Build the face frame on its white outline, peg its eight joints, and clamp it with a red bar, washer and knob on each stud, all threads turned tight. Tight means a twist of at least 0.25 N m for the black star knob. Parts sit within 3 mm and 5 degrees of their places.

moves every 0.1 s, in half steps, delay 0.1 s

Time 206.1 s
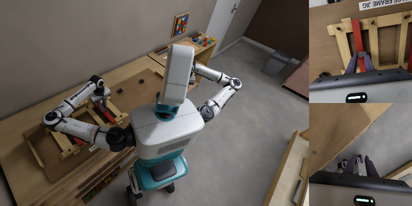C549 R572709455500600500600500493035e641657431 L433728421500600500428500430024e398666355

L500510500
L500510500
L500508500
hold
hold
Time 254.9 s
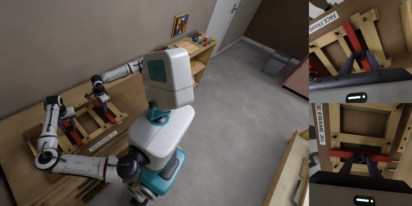C549 R433728422500600500432500573049e501647450 L390728379500600500412500453049e412666308

hold
hold
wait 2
R500500500500476500500 L500500500500474500500
R500500500500448500500 L500500500500446500500e501494502
R500502500500424500500 L500500500500422500500
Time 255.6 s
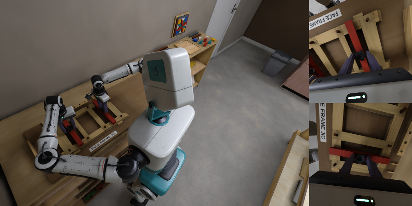C549 R433728421500600500419500559049e501648450 L390728379500600500423500436049e412665308

R500502500500406500500 L500500500500402500500
R500500500500398500500 L500500500500394500500
R500500500500396500500 L500500500500392500500e500498500
R500500500500396500500 L500500500500392500500
R500500500500396500500 L500500500500392500500
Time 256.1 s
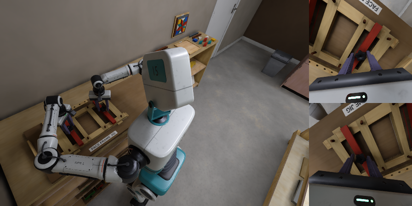C549 R433728421500600500403500477049e501651451 L390728379500600500501500400049e412666308

R500500500500396500500e500506500 L500502500498392499500e499498502
R500500500500396500500 L500500500498392499500
R500500500500396500500 L500498500500392500500
R500500500500396500500 L500500500500392500500
R500500500500396500500e499508502 L501502498500392500500e500496500
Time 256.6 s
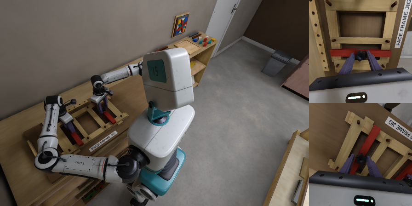C549 R433728421500600500476500403049e501653452 L390728379500600500591500459049e412666308

R500500500500396500500 L500500500500392500500
R500500500500396500500 L500498500500392500500
R500500500498396499500 L500500500500392500500
R500500500498398499500e501506502 L500500500498392499500e499496502
R500500500500398500500 L500500500498392499500
